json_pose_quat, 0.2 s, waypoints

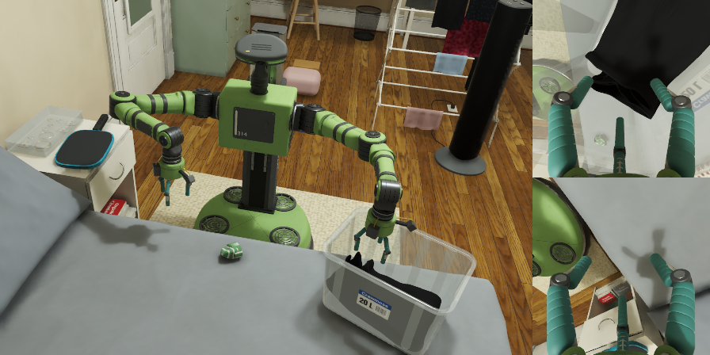R 421 -219 154, 9 0 -100, 100 2 9, 90. L 556 470 185, 0 0 -100, 81 58 0, 89. Camera 1692 281 1222, -80 -11 -58, -18 98 6
{"right": {"position": [0.421, -0.219, 0.154], "rotation": [0.031, 0.701, 0.712, 0.031], "gripper": 0.090}, "left": {"position": [0.556, 0.470, 0.185], "rotation": [0.000, 0.458, 0.889, 0.001], "gripper": 0.089}}

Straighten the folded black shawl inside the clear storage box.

{"right": {"position": [0.422, -0.220, 0.154]}, "left": {"position": [0.556, 0.470, 0.184], "rotation": [-0.001, 0.457, 0.889, 0.002]}}
